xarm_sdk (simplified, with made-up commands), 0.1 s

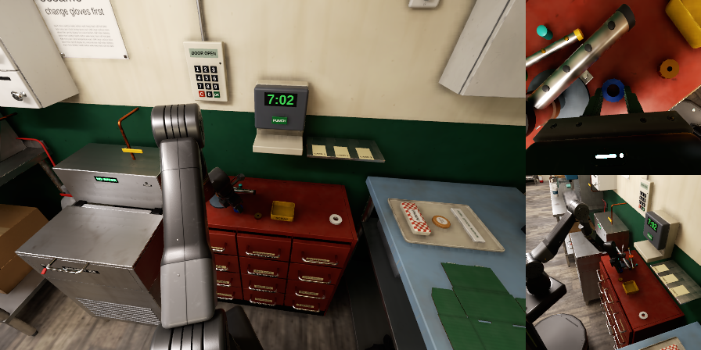R 571 -305 16, 9 -33 -94, -97 -26 0, 38. Base. Camera -94 -45 756, 68 -40 -62, -51 -86 0
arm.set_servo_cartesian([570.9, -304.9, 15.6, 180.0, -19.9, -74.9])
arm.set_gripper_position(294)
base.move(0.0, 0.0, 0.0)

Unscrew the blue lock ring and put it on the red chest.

arm.set_servo_cartesian([570.8, -305.0, 13.9, 179.9, -19.8, -74.8])
arm.set_gripper_position(433)
base.move(-0.1, 0.1, 0.0)
